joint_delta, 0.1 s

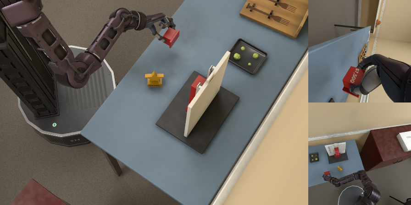R joints 16 32 -50 105 -22 -56 3, 508 -139 98, 58 -55 -60, 69 73 1, 40, tips 13 9 105, 20 62 105, 6 62 105, -8 33 49, -18 33 45. Torso joints 725. Base. Camera 354 -907 1360, 4 37 -93, 98 -18 -3

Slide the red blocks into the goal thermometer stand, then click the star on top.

R519589532567598502475485t501526495i498487497m499487496r500500500l500501499 B500500500
